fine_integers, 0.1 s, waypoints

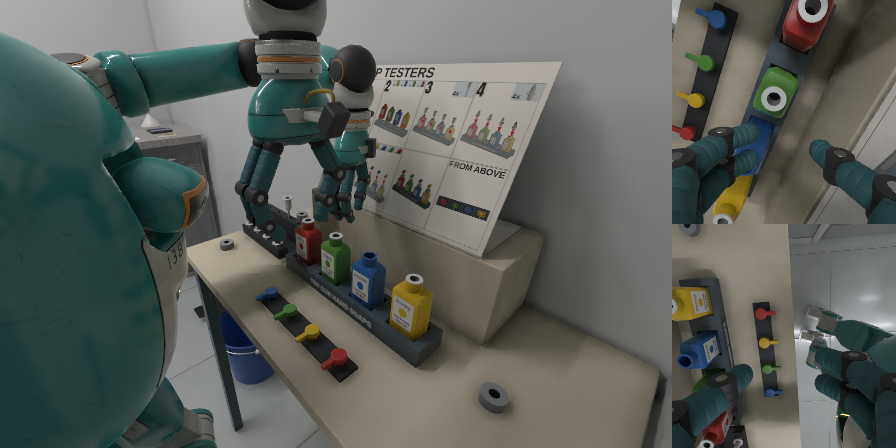R 294 -122 275, -1 0 -100, -96 -29 0, 49, tips 0 -33 145, 12 32 147, -12 32 146. L 446 49 194, 1 -1 -100, 78 62 0, 39, tips 0 29 146, 12 -28 147, -12 -28 147. Base. Camera 210 -440 427, 34 83 -44, 92 -38 0
29447,-12173,27522,25213,-18715,-97,4869,0,-3346,14549,1152,3248,14667,-1151,3218,14635,44575,4862,19391,13639,28170,-77,3945,0,2885,14592,1152,-2767,14702,-1152,-2774,14703,0,0,0

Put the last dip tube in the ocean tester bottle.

29461,-12174,27559,25289,-18593,-81,4881,0,-3302,14555,1152,3205,14668,-1151,3245,14636,44113,7830,19403,13676,28409,-791,3944,0,2896,14589,1151,-2778,14696,-1151,-2785,14697,-5,36,2
